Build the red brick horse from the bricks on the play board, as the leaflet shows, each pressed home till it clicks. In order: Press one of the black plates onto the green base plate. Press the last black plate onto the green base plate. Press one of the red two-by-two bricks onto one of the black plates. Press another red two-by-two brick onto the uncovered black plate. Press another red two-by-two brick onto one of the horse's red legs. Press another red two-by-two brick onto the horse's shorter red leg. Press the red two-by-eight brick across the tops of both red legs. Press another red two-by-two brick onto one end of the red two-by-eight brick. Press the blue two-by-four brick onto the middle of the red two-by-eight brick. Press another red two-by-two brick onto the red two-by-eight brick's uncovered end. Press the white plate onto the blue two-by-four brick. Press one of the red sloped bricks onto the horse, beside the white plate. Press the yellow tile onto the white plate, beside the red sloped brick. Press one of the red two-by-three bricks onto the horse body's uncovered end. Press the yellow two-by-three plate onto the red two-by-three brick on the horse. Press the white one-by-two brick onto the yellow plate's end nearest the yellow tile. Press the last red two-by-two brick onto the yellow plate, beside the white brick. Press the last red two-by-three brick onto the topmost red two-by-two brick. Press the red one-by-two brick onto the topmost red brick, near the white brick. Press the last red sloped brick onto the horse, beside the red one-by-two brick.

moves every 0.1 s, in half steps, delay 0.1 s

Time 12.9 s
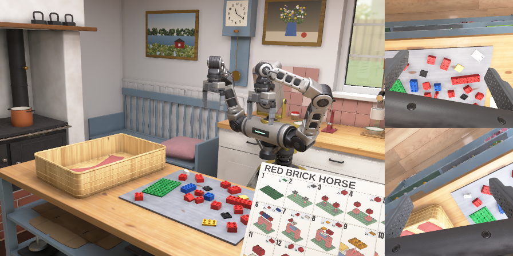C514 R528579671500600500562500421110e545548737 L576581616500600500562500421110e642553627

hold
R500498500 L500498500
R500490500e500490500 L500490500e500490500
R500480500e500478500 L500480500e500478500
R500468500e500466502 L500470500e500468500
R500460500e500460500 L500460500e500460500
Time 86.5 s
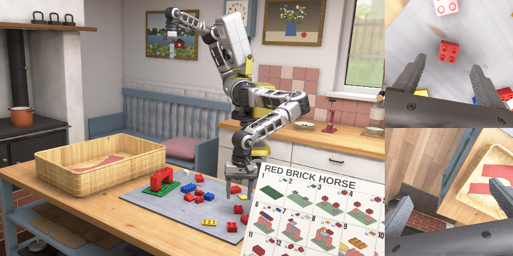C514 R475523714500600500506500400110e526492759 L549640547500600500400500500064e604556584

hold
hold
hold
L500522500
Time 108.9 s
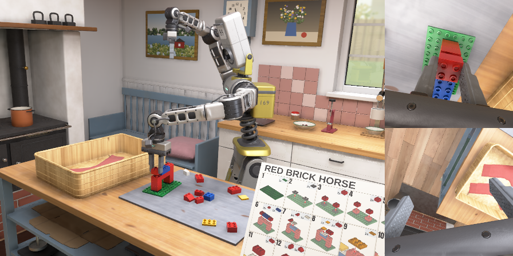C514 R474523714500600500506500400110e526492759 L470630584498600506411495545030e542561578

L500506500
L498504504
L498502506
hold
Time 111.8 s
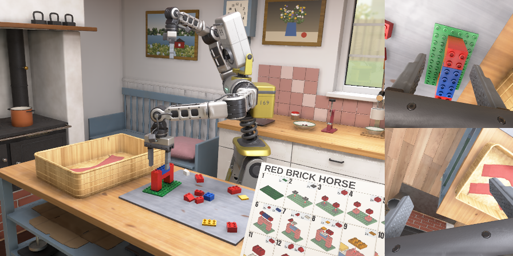C514 R474523714500600500506500400110e526492759 L476622584500600499409500541064e550559576

L608508492502480500500
L610514492502480500500
L610516492500480498500
Re498500500 L610516492500480498500e608508512
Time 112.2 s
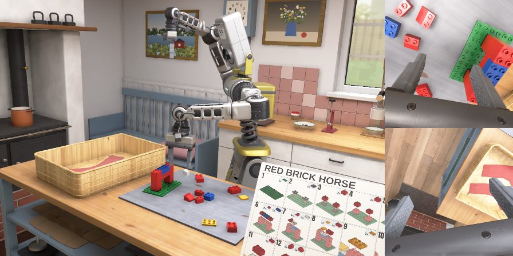C514 R475523714500600500506500400110e526492759 L502624583500600500403500526064e573559574

L612514492500482498500
L610514492502482500500
L610514492500480498500
L610514492500480498500e605500550
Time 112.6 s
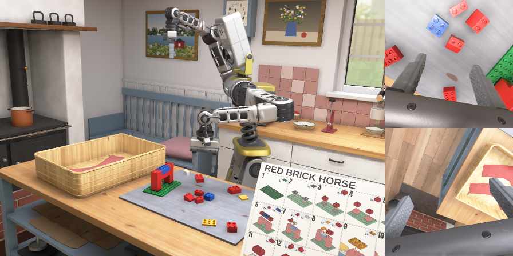C514 R475523714500600500506500400110e526492759 L526627581500600500401500511064e597560581

L610514492500480500500e601498560
L610514492502480500500e595494568
L612514492500480498500e589492576
L610514492500482498500
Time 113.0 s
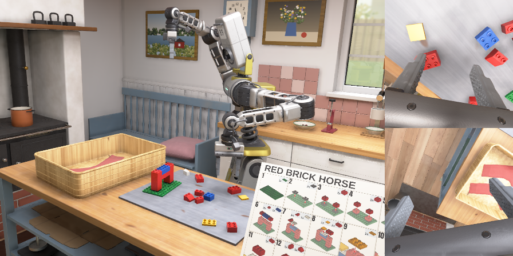C514 R475523714500600500506500400110e526492759 L547629579500600500400500498064e619559596

L598512494500484500500e557466569
L576510493500486500500e539458553
L560508495500488500500e509432528
L552508495500490500500e482390508
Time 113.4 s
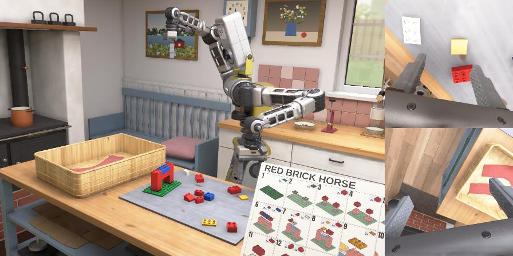C514 R475523714500600500506500400110e526492759 L566632578499600500401499487064e627549607

L558514495500490498500e462374497
L568524493500488500500e460402497
L560532495500488500500e466444491
L536536497500492500500e470476479
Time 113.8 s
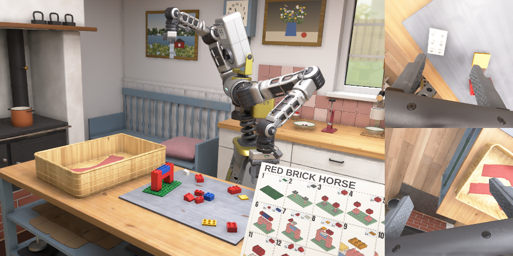C514 R474523714500600500506500400110e526492759 L579636577500600500402500478064e620529606

L512528498e476492478
L502514500
hold
hold
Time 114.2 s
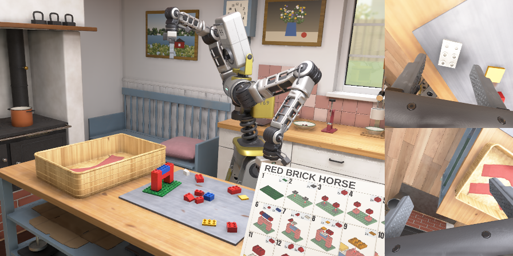C514 R474523714500600500506500400110e526492759 L582641577500600500403500476064e617528603

hold
L500522498e480504478
L500546498e465510457
L500550500
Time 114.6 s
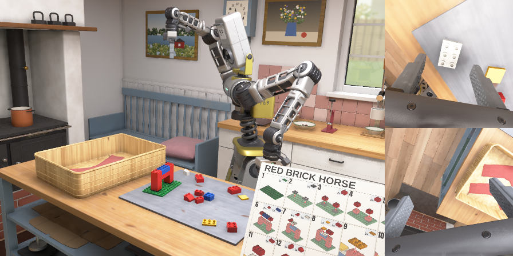C514 R475523714500600500506500400110e526492759 L582644577500600500403500476064e613529599

L500540500
L500522500
L500506500
hold
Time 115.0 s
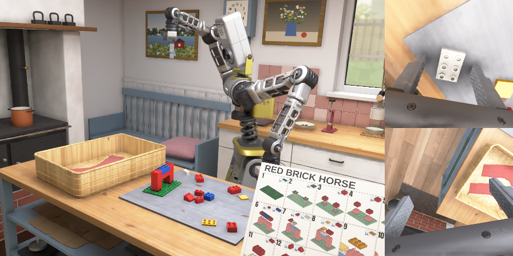C514 R475523714500600500506500400110e526492759 L582651577500600500403500476064e611532595

hold
L500500500500500500460
L500500500500500500460
L500500500500500500460
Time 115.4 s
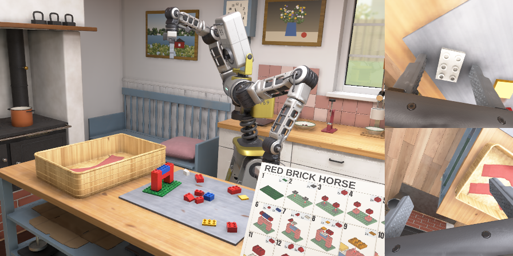C514 R475523714500600500506500400110e526492759 L582651577500600500403500476031e611532595

L500500500500500500469
L500496500
L498476500
L490454502e494462518
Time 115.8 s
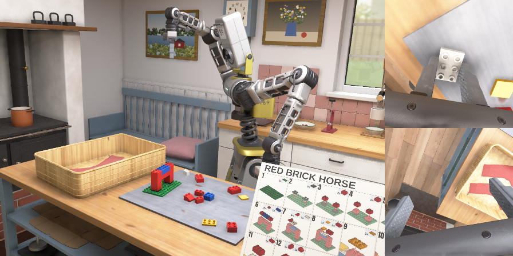C514 R475523714500600500506500400110e526492759 L582647577500600500403500476030e611531596

L454452509500508500500e472458501
L416464518500516500500
L396474522500520500500
L392478522500520500500
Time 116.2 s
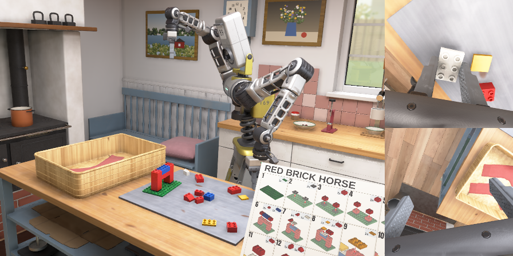C514 R474523714500600500506500400110e526492759 L567640580500600500401500486030e604525594

L392480522500520500500e465524463
L392480522500522500500e467534461
L392480522500522502500
L392480522500522502500
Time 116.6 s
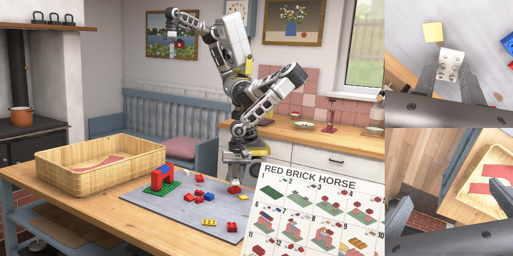C514 R475523714500600500506500400110e526492759 L544636584500600500400500502030e596532586

L392480522500520500500
L390478522500520500500
L390478522500522502500
L392480522500522502500
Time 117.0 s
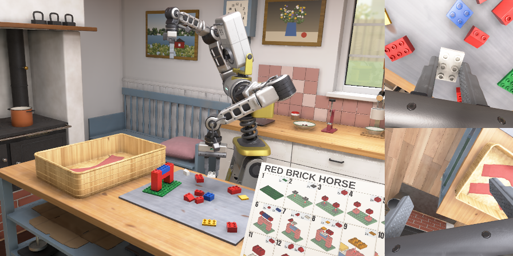C514 R474523714500600500506500400110e526492759 L520631589500600500402500518030e583543578

L392480522500522500500
L392480522500522500500
L392480522500520500500
L394480522500520502500
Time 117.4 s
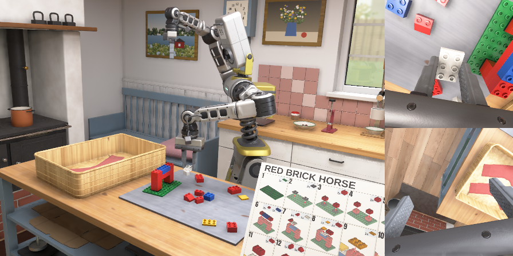C514 R474523714500600500506500400110e526492759 L497626594501600500406501533030e565560574

L400482520500520502500
L412486518500518500500e416544518
L438500513
L464510505498504502500
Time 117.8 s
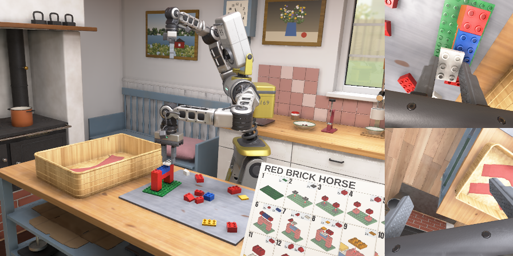C514 R474523714500600500506500400110e526492759 L477624598501600500410501544030e547571577

L486512502
hold
hold
L500500500
L500502500500500502500
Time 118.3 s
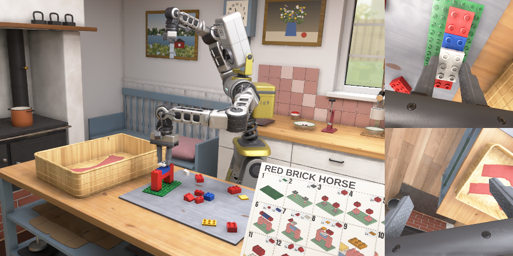C514 R474523714500600500506500400110e526492759 L476625598500600500410500545030e546572578

L502504500496500512500
L506508500492500524500
L506508502
L502506502500500506500
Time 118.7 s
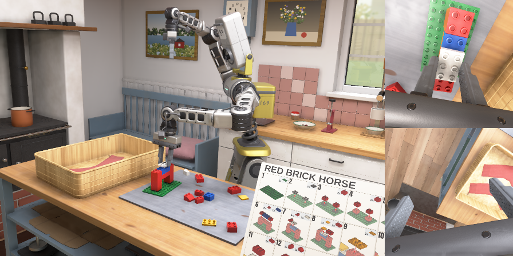C514 R475523714500600500506500400110e526492759 L477627598489599496411492545030e551570576

L496504500
L494502498
L494502498
L494502498
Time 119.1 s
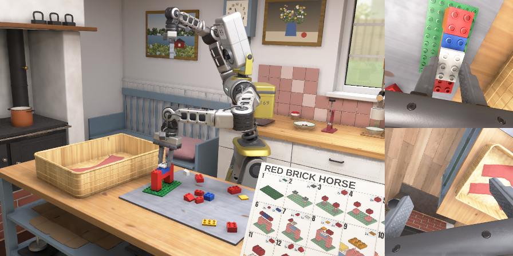C514 R475523714500600500506500400110e526492759 L476627598488599496411491545030e551570576

L496502498502502492500
L498504500504500486500
L498504500504500484500
L500506500504500486500
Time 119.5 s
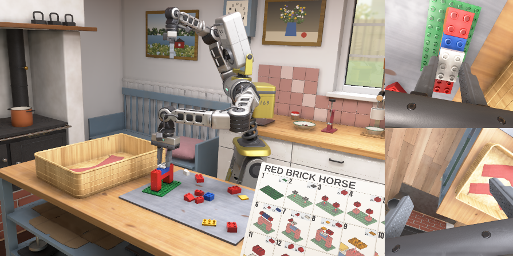C514 R475523714500600500506500400110e526492759 L476628598497600499411498545030e547572578

L504518500502500490500
L506530500
L506532500500500496500
L506524500
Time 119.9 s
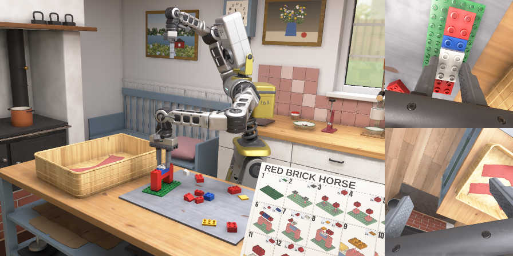C514 R475522715500600500506500400110e526492759 L476628598500600500411500545030e545573578

L504514500500500498500
L502506500
L502502500
L502502500500500500500
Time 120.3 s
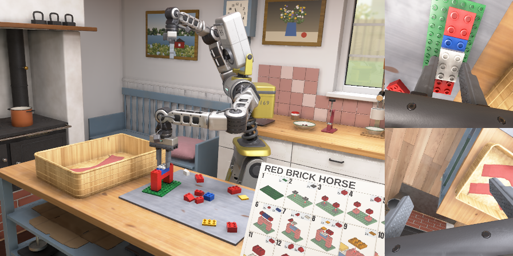C514 R475523714500600500506500400110e526492759 L476628598500600500411500545030e545573578

hold
hold
hold
L502502500500500500533
hold
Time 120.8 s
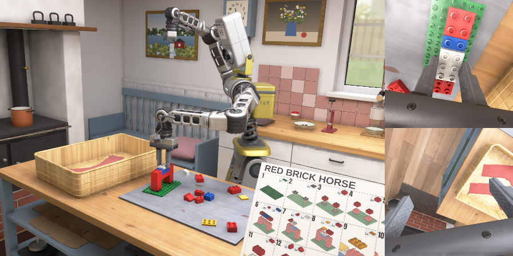C514 R474523714500600500506500400110e526492759 L476628598500600500411500545033e545573578

L500502500
hold
L500496500
L502476498
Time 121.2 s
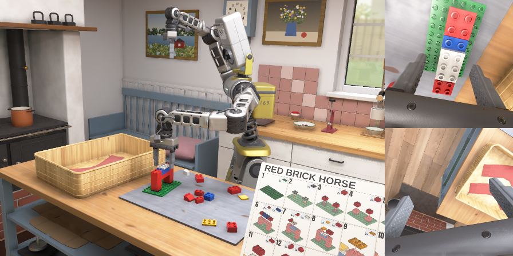C514 R474523714500600500506500400110e526492759 L476628598500600500411500545063e546573578

L510458494
L542466481500498500500
L575486467
L591512460500498500500
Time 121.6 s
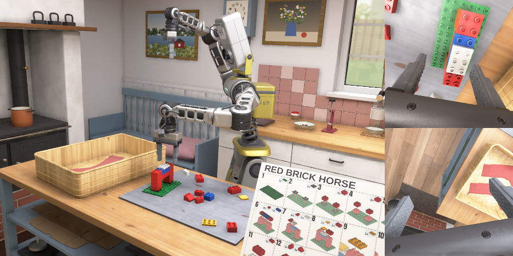C514 R474523714500600500506500400110e526492759 L487623593500600499410500544063e554567575

L593530458502496500500
L591544460
L587546462500498498500
L577548465500498498500
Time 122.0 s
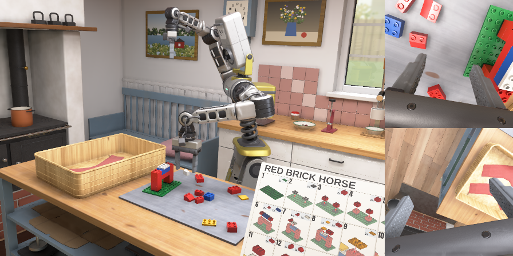C514 R475523714500600500506500400110e526492759 L506632584500600500409500542063e572554574

L563546471500496500500
L540544481
L520536490
L506520496
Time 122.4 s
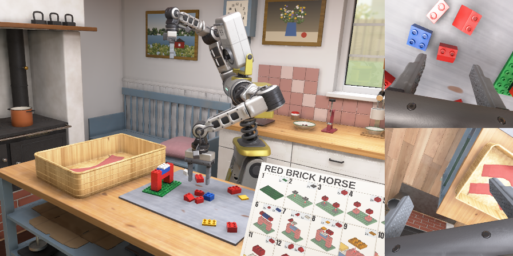C514 R475523714500600500506500400110e526492759 L513640581500600500409500541063e576550575

hold
hold
L500500500500500500477
hold
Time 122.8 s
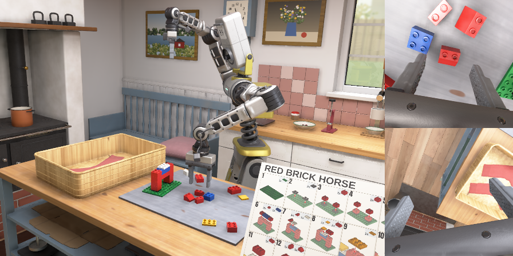C514 R475523714500600500506500400110e526492759 L514640581500600500409500541040e576550575

hold
hold
L500504500
L500522500
L500542500
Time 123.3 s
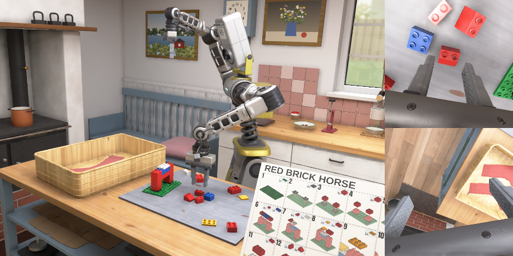C514 R475523714500600500506500400110e526492759 L514641581500600500409500541040e575550575

L500546502500502500500
L500536500
L500520500
hold
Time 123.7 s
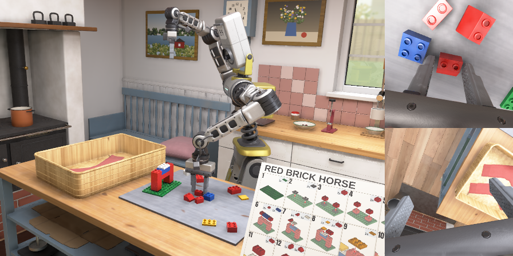C514 R474523714500600500506500400110e526492759 L514650581500600500409500541040e573554574

hold
hold
L500500500500500500460
hold
hold
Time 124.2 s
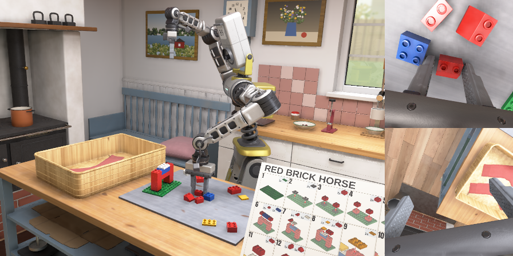C514 R474523714500600500506500400110e526492759 L514650581500600500409500541030e573554574

hold
L500490500
L500470500
L488450508
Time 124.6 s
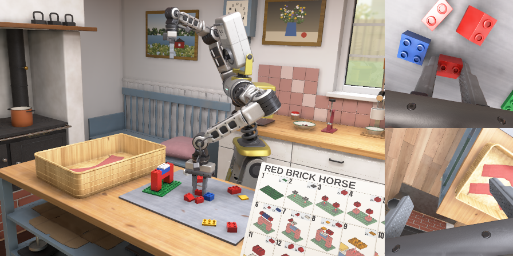C514 R474523714500600500506500400110e526492759 L514647581500600500409500541030e574553575

L470438523
L453438537
L443440545500502500500
L439442547
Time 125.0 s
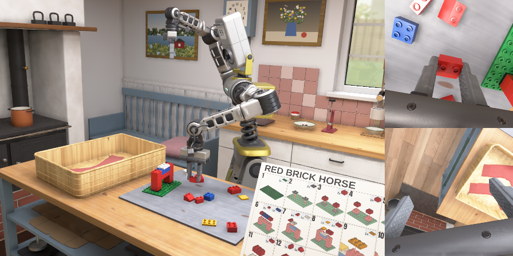C514 R474523714500600500506500400110e526492759 L505634588500600500409500542030e571555574

L437442549500502500500
L435448549500504500500
L433454551
L435468551e422542512
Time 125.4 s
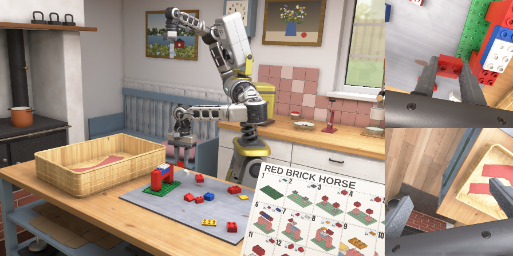C514 R475523714500600500506500400110e526492759 L491623598500600500410500544030e559565575

L439488547500502500500
L453504535
L474518521
L488518510
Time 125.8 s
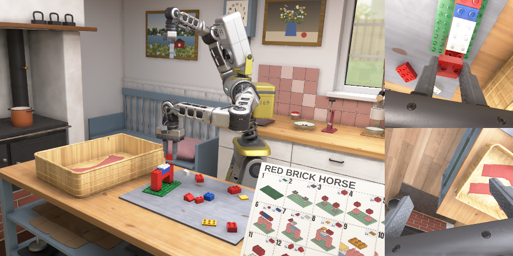C514 R474523714500600500506500400110e526492759 L481622606500600500410500545030e547571578

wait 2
L500500500
hold
L500502500
L500508500
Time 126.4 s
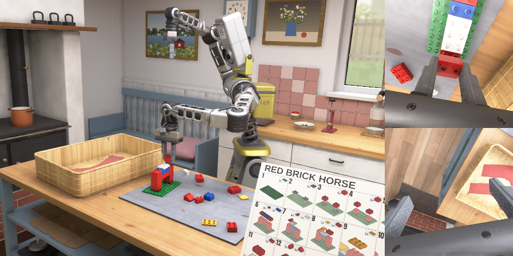C514 R474523714500600500506500400110e526492759 L480624606500600500410500545030e547572578

L498512502494500498500
L496512502480500494500
L496508502478500492500
L498506502488500496500
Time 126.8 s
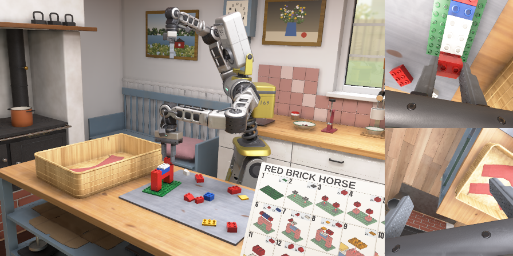C514 R475523714500600500506500400110e526492759 L480626607503600491411507544030e542574580

L500504498496500500500
L502502494
L502502494
L502502494
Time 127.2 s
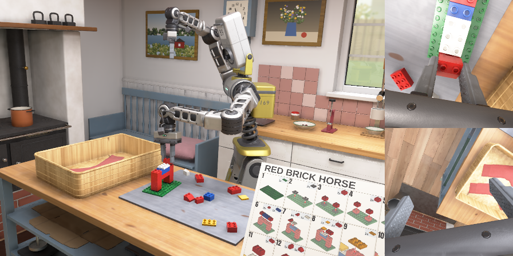C514 R475523714500600500506500400110e526492759 L480626606504599488411509544030e542574580

L502502494504500500500
L502502496512500504500
L500504498516500506500
L500504500516500504500
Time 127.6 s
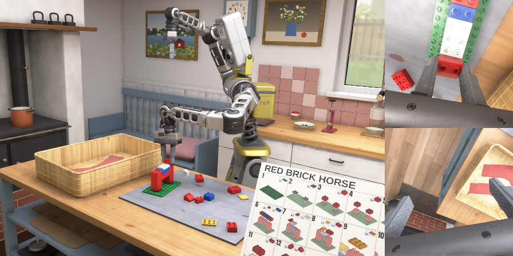C514 R475523714500600500506500400110e526492759 L480627605501600495411503545030e545573578

L500508502510500502500
L502518502504500500500
L502524502502500498500
hold
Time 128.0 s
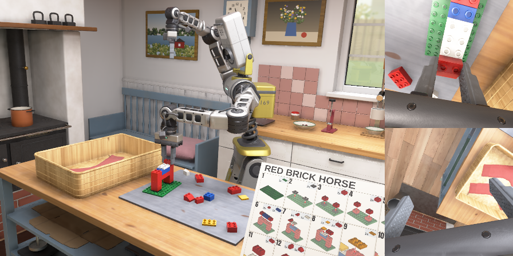C514 R475522714500600500506500400110e526492759 L480628605500600500410500545030e547573578

L502514502
L500506502500500500500
L500504502
hold
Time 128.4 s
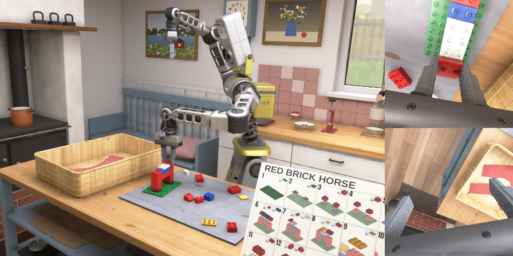C514 R475523714500600500506500400110e526492759 L480628605500600500410500544030e547573578

hold
L500500500
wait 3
L500500500500500500534
hold
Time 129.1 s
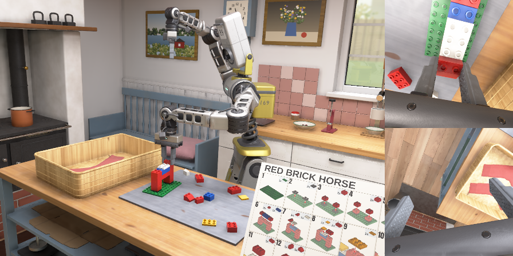C514 R475523714500600500506500400110e526492759 L480628605500600500410500545062e547573578

hold
hold
L500492500
L500472502
L508454498500498500500
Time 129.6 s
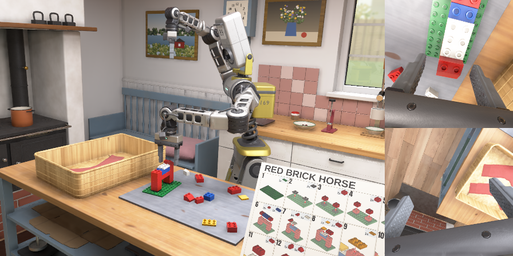C514 R474523714500600500506500400110e526492759 L480626605500600500410500545064e547572578

L534448489500490500500
L560460477500482500500
L583490468500476500500
L595514464500474500500
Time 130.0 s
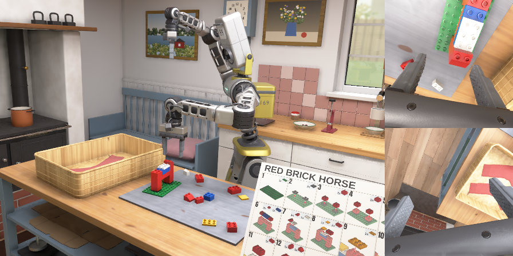C514 R474523714500600500506500400110e526492759 L489617602500600500407500536064e559564574

L599524464500472500500
L599524464502472498500
L599524464502472498500
L599524464500472500500e581430530
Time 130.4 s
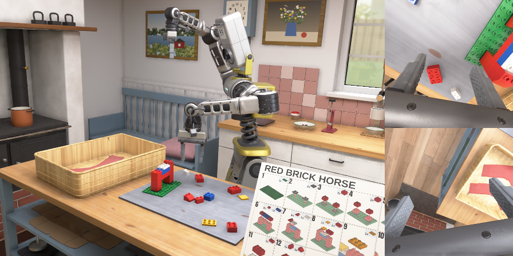C514 R475523714500600500506500400110e526492759 L510622594500600500401500516064e580547576

L599522464500472500500e577438536
L597522462500472500500e569442539
L597524462500472500500e559448541
L599524464500472498500e555456541
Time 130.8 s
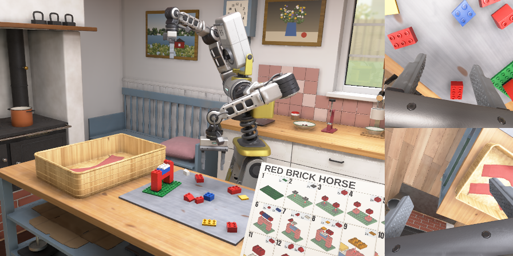C514 R475523714500600500506500400110e526492759 L532627586500600500400500495064e595534585

L599522464500472498500e549466539
L593526466500472500500
L579534470500476500500
L558540477500482498500
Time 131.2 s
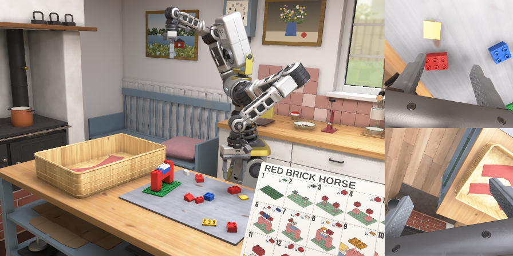C514 R475523714500600500506500400110e526492759 L552633579500600500403500474064e603528592

L532540487500488498500
L512532496
L504516498
hold
